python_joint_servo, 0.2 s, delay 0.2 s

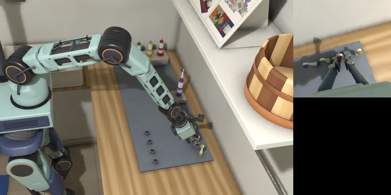R joints 26 60 12 91 -49 -2 27, 683 -158 35, 54 0 -84, 0 -100 0, 13. Torso joints 434. Base. Camera 204 -951 1132, 20 69 -69, 97 -22 6
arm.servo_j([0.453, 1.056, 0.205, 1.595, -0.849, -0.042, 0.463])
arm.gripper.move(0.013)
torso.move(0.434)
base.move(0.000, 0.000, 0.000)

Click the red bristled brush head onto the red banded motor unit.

arm.servo_j([0.470, 1.033, 0.228, 1.607, -0.854, -0.022, 0.458])
arm.gripper.move(0.000)
